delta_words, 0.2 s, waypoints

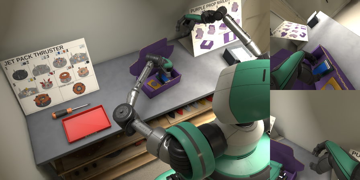R 261 789 1019, -46 87 -15, -58 -17 80, 26, tips 15 27 124, 24 67 125, 6 67 125, -10 40 66, -21 39 59. L 176 979 873, -8 99 13, -81 1 -59, 34, tips 15 -22 124, 24 -71 126, 7 -71 125, -10 -40 66, -21 -39 60. Base. Camera 1035, 1 79 61, 100 -1 0

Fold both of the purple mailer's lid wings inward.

R right 0 open 1t500499500i500500500m500500500r500500500l500500500 L left 6 up 48 near 4 ccw 3 tipright 1 close 6t500497500i499503499m500502500r500500500l500500500 B500500500
